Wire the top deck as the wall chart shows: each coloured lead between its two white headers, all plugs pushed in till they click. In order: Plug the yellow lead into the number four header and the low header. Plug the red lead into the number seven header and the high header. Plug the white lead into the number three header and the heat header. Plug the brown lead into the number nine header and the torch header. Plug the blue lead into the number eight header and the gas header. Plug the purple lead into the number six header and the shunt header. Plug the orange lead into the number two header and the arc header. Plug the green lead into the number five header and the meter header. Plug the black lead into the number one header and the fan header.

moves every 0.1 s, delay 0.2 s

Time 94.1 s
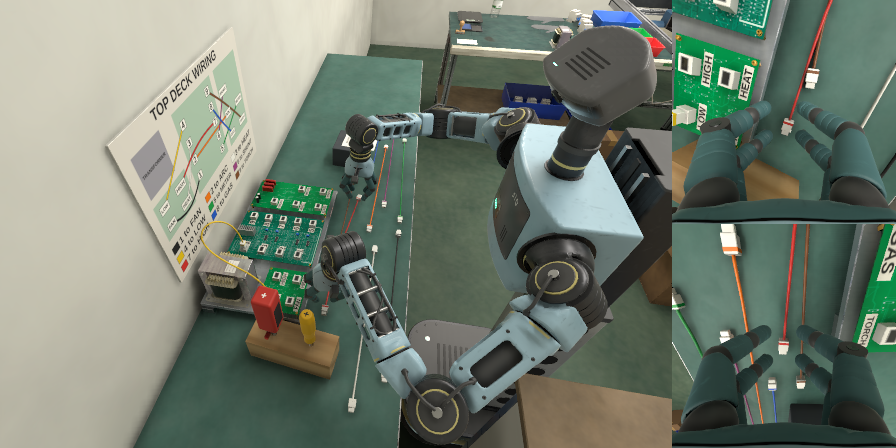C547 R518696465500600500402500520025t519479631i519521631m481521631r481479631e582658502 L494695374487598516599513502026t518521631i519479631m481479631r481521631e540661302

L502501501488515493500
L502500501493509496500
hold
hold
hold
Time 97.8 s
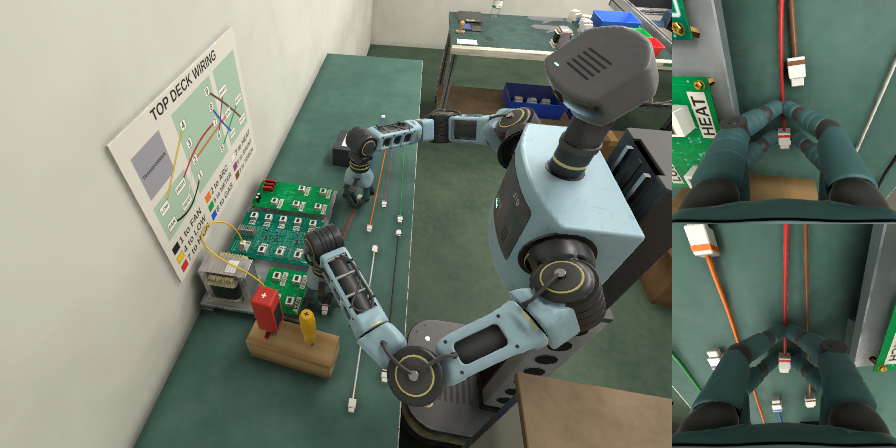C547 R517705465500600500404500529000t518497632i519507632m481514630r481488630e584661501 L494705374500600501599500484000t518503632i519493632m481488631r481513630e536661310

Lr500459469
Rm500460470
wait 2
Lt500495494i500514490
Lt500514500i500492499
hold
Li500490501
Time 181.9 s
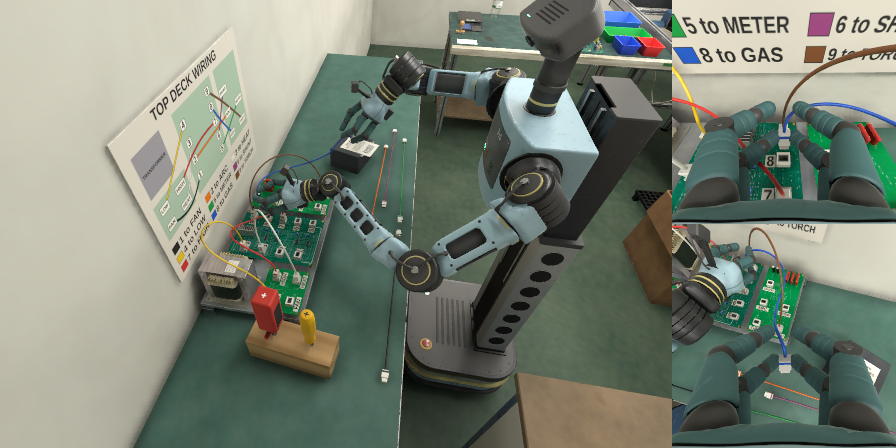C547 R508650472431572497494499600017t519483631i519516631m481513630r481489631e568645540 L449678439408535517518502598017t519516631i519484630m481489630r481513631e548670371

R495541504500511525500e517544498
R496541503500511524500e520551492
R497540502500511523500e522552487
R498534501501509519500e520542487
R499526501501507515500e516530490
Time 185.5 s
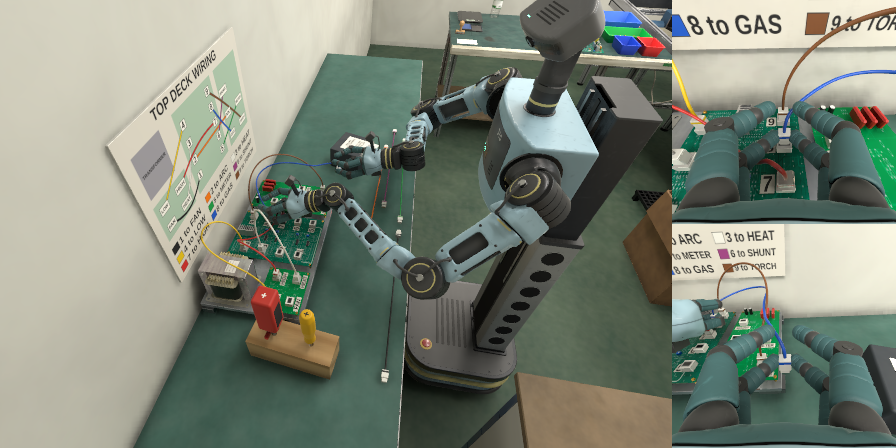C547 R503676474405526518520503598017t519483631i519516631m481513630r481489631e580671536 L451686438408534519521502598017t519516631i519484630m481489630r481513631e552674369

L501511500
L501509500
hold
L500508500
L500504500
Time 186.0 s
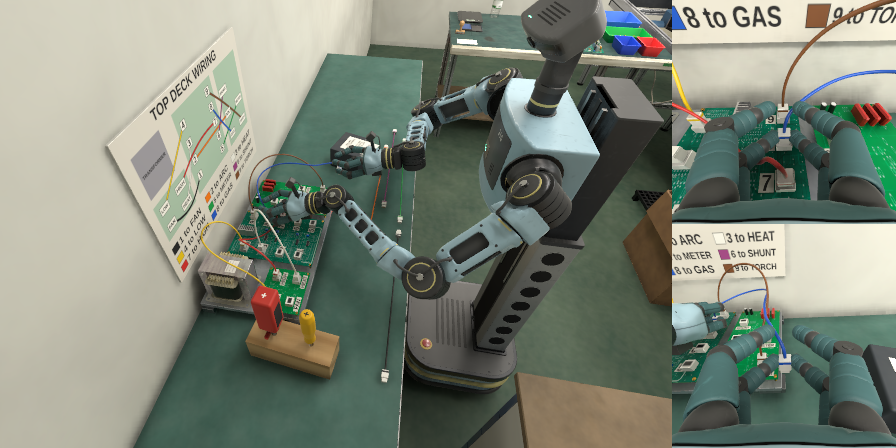C547 R503675474405526518520503598017t519483631i519516631m481513630r481489631e579672536 L452688438408534519521502598017t519516631i519484630m481489630r481512631e551674369

L501500500
hold
L502500500
hold
hold
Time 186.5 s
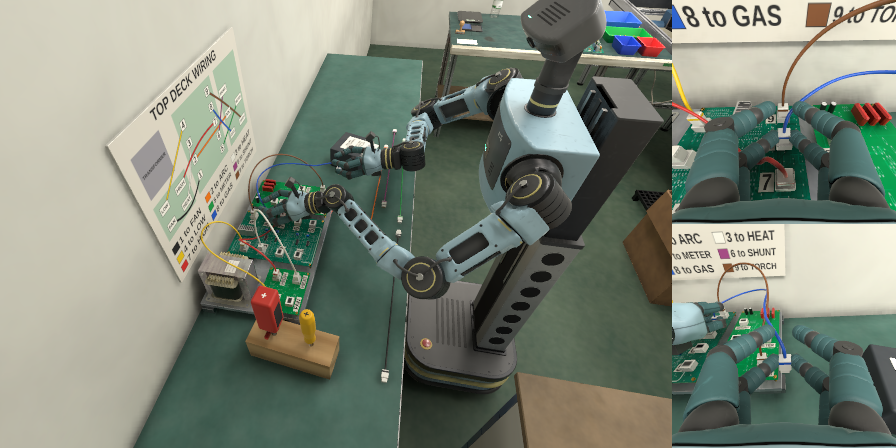C547 R503676474405526518520503598017t519483631i519516631m481513630r481489631e579672536 L452688438408535519521502598017t519516631i519484630m481489630r481512631e551674369

Lt500505501i500495501m500526484r500472484
Lt500505500m500488500r500511500
Lm500486500r500512500
Li500498500m500485501r500514500
Lm500489501r500507500
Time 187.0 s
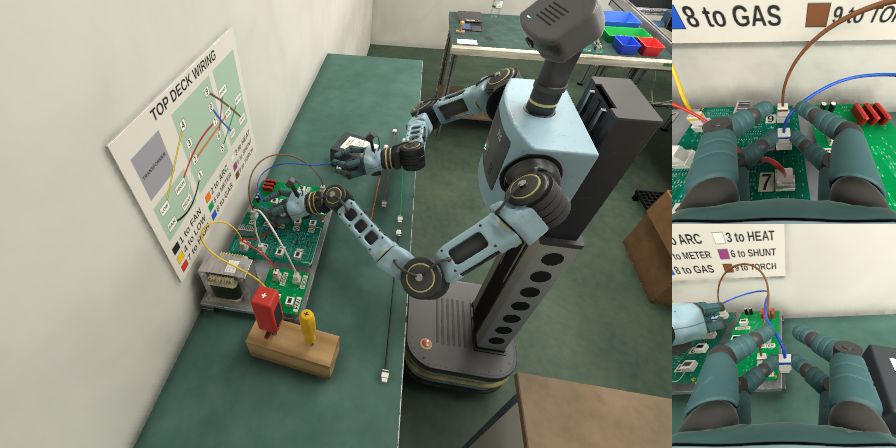C547 R503676474405526518520503598017t519483631i519516631m481513630r481489631e579672536 L452688438408535519521502598025t519521631i519480631m481483630r481517631e551674368

Lm500499500r500501500
Lm500504500r500497500
hold
L501498500
L504491499m500502500
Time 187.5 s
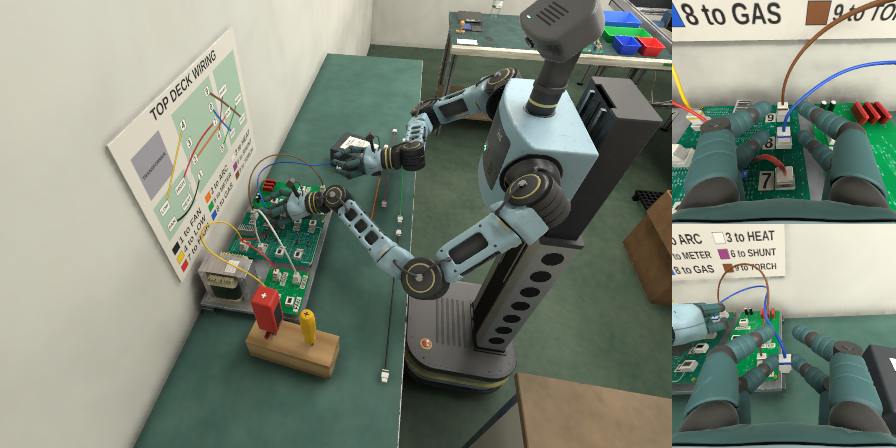C547 R503676474405526518520503598017t519483631i519516631m481513630r481489631e579672536 L452688438408535519521501598026t519521631i519479631m481477631r481522631e551674368

L510483498r500499500
L525477495
L541477492e510500477
L554481490e516502471
L561485489e519503470
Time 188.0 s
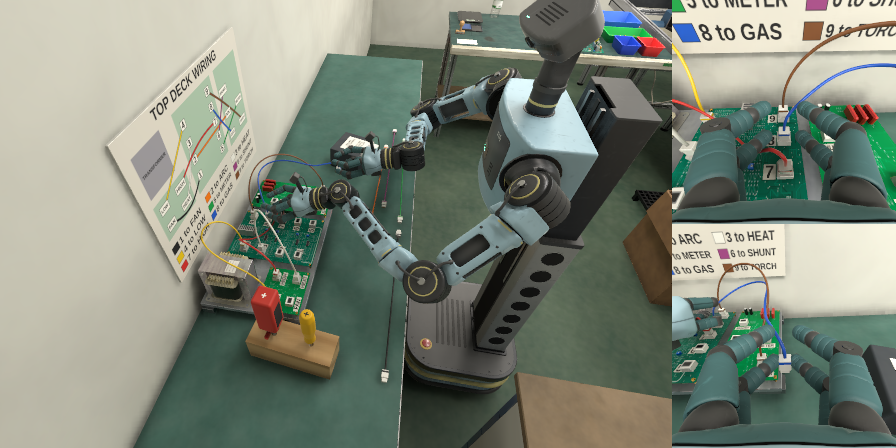C547 R503676474405526518520503598017t519483631i519516631m481513630r481489631e579672536 L459681436408535519521501598026t519521631i519479631m481478631r481521631e553673363

R501500496 L564489486e522502469
R499500490e499508488 L562491482499501499500e523498467
R496499474e498519470 L553492473498502498500e523489460
R493499458e499529451 L542493463496505497500
R491499445e500530435 L529495456494507496500
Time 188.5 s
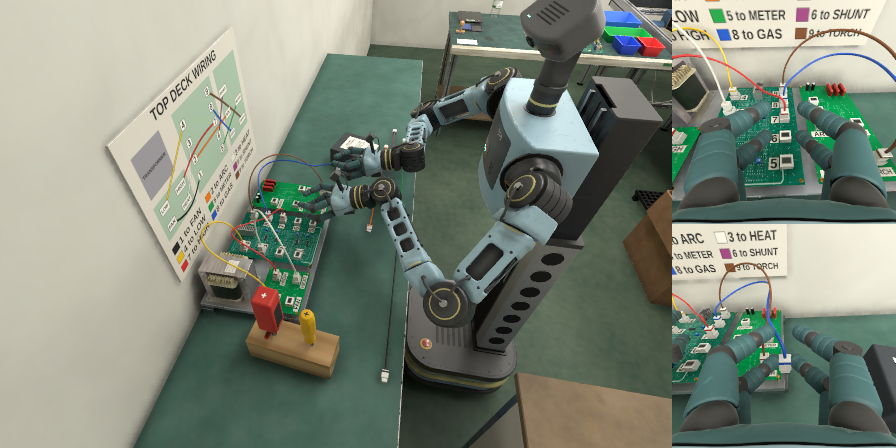C547 R502676471405526518520503598017t519483631i519516631m481513630r481489631e579674532 L486676429409535520523502597026t519521631i519479631m481479631r481521631e563673348

R487500441e502525429 L518496455492508495500
R477502454e504517438 L512497465490510494500
R468505472e503509453 L509498477490512493500
R468507490e501502473 L506498489492509494500
R475508499e498498488
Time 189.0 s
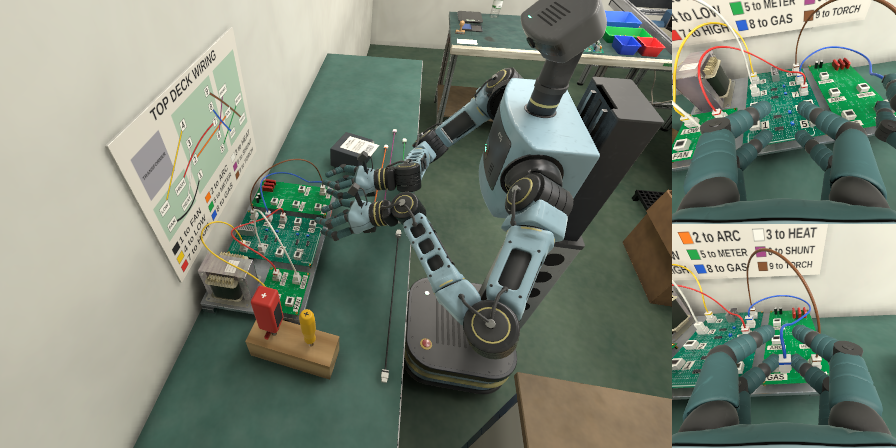C547 R493676450405526519520502598017t519483631i519516631m481513630r481489631e579684504 L495675412415545528536511593026t519521631i519479631m481479631r481521631e573654328

R486505502
hold
hold
R501499501
hold
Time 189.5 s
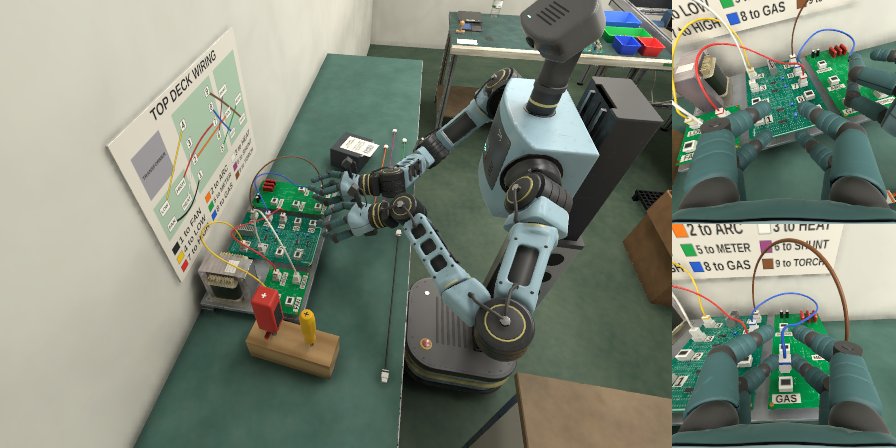C547 R486679449405526519520502598017t519483631i519516631m481513630r481489631e579683501 L495674411418549529540513591026t519521631i519479631m481479631r481521631e574651327

hold
R501505501499499497500
R502510500499499495500
R502513500499499494500
R502513500499499494500
R500510501
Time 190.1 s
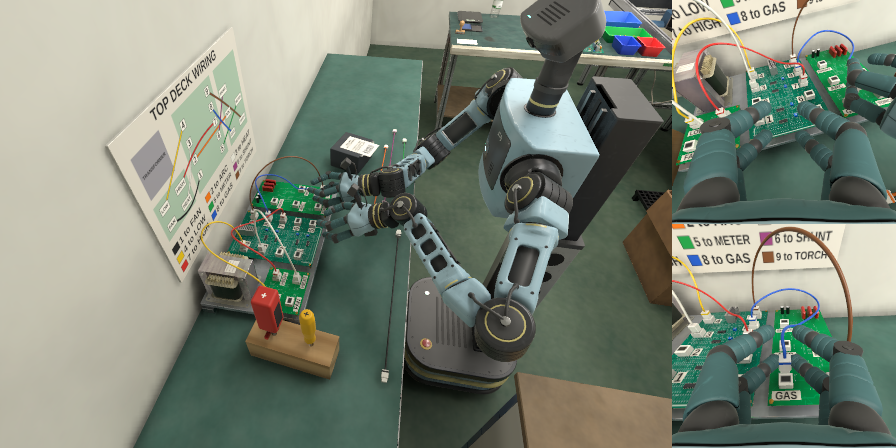C547 R486682449406530517519502598017t519483631i519516631m481513630r481489631e580684501 L495675411418549529540513591026t519521631i519479631m481479631r481521631e574651327

R499508501
R499505502500500499500
R500504501
R500502501
R501502501
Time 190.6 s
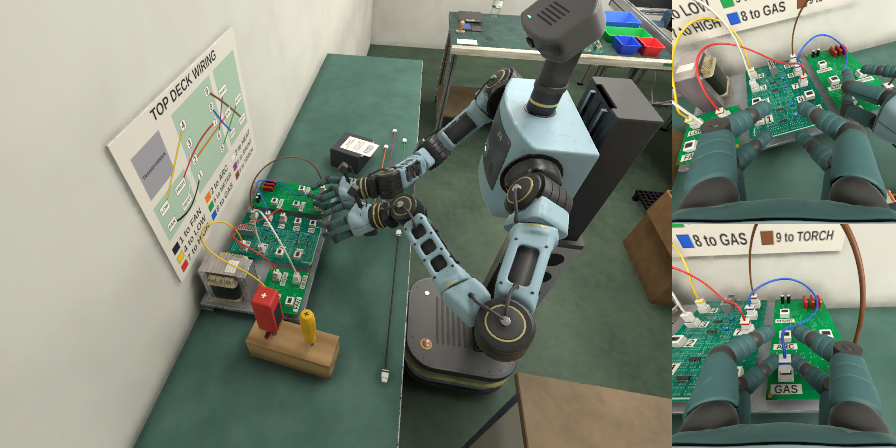C547 R486685449408534517518502598017t519483631i519516631m481513630r481489631e580684501 L495675411418549529540513591026t519521631i519479631m481479631r481521631e574651327

R502501501
R503501501
R504501500
R504501500
R504501500
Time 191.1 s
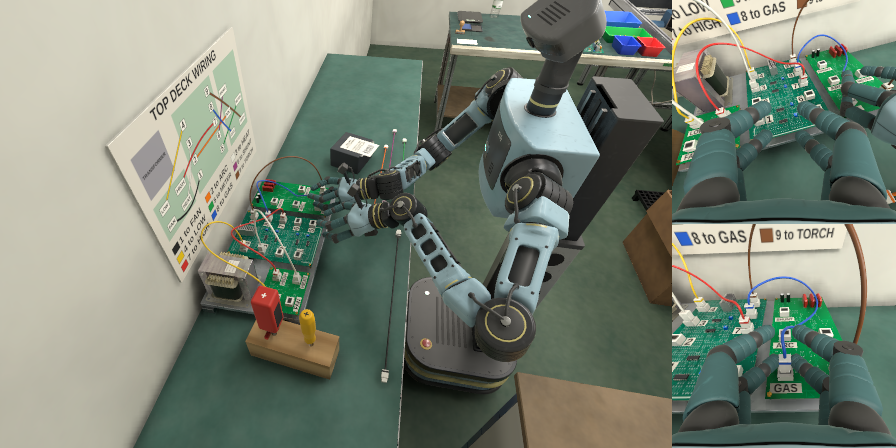C547 R486686449407534517518502598017t519483631i519516631m481513630r481489631e580684501 L495675411418549529540513591026t519521631i519479631m481479631r481521631e574651327

R504501500
R504502500
hold
hold
hold
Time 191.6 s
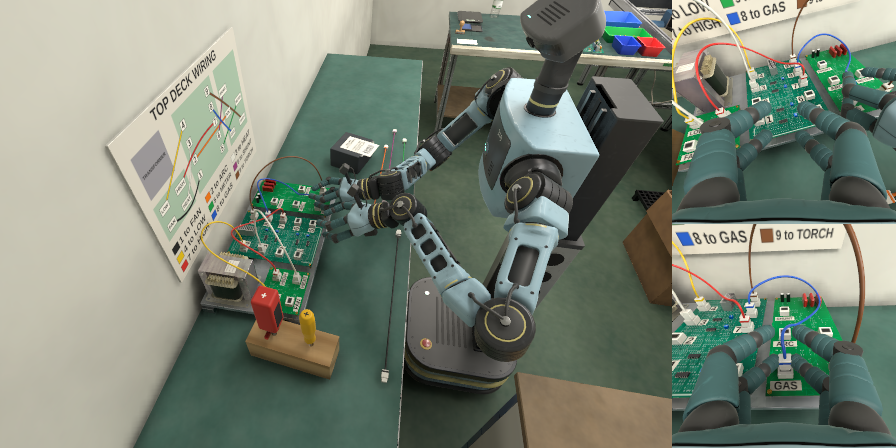C547 R487686449407534517518502598017t519483631i519516631m481513630r481489631e581685501 L495675411418549529540513591026t519521631i519479631m481479631r481521631e574651327

hold
R502505500
R502507501
R502509501
R501509501
R501510501
R501508501
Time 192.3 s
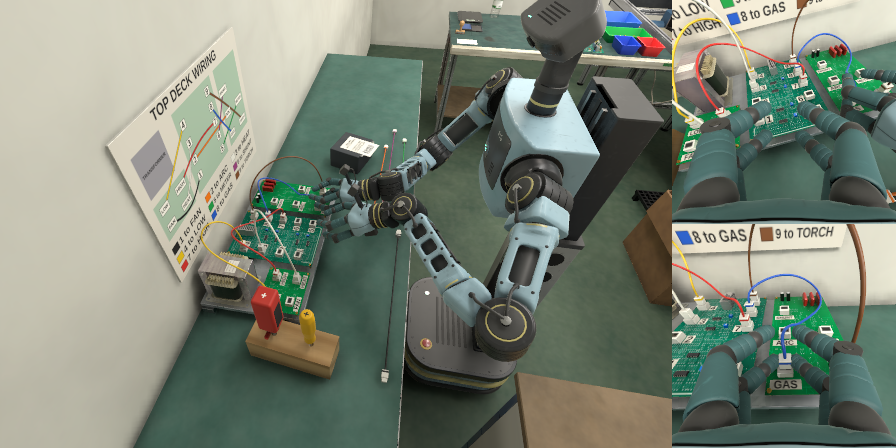C547 R487687449407534517518502598017t519483631i519516631m481513630r481489631e581685501 L496674411418549529540513591026t519521631i519479631m481479631r481521631e574651327

R500508501e505504495
Re506505494
R500503501
R501500501
R501499501
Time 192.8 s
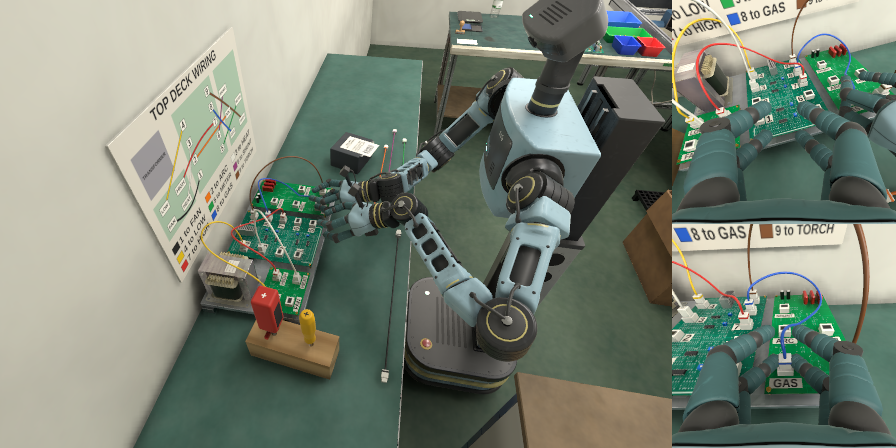C547 R487688449407533516518502598017t519483631i519516631m481513630r481489631e583686499 L496674411418549529540513591026t519521631i519479631m481479631r481521631e574651327

hold
hold
hold
hold
Rm500476487r500524487
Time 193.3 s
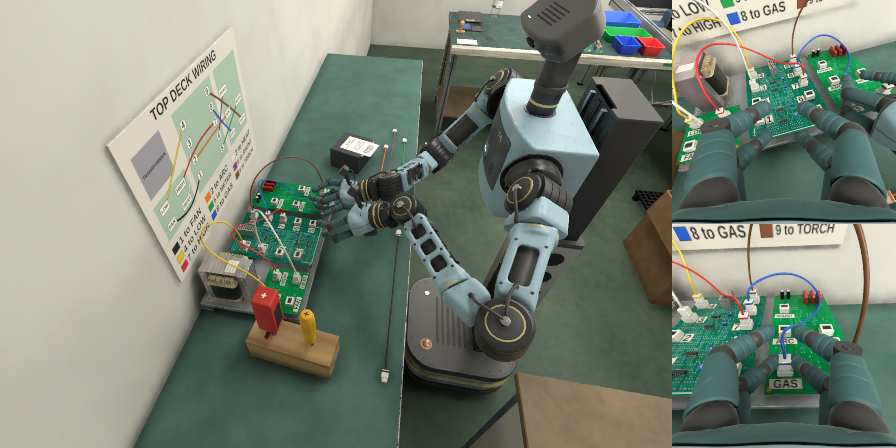C547 R487688449407534517518502598017t519483631i519516631m481513630r481489631e583686499 L495674411418549529540513591026t519521631i519479631m481479631r481521631e574651327

Rm500500499r500501500
Rt500498500i500502500m500502500r500498500
Rt500495500i500505500m500504500r500496500
Rt500496500i500504500
R501500501t500498500
Rm500503500r500495500
Rr500495500
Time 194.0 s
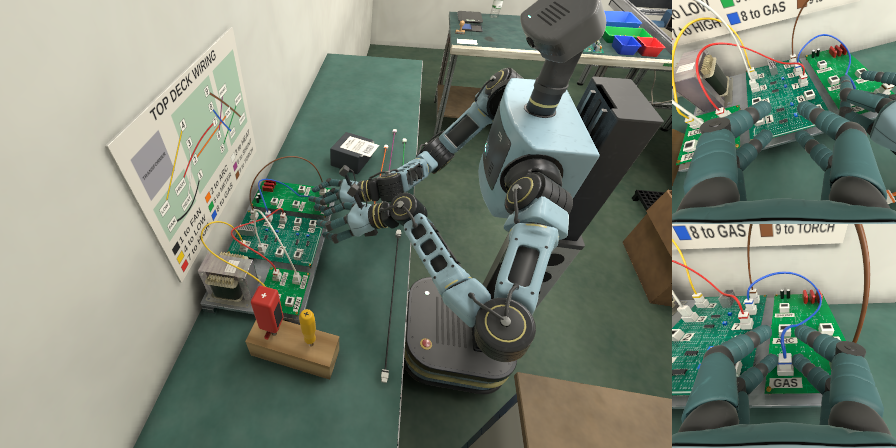C547 R487688449408534517518502598025t519479631i519520631m481517631r481485631e583686499 L495675411418549529540513591026t519521631i519479631m481479631r481521631e574651327

Rm500503500r500495500
hold
R503497500 L503500504499502500500
R505492500 L507500509497504498500
R509485499 L514499518493508496500
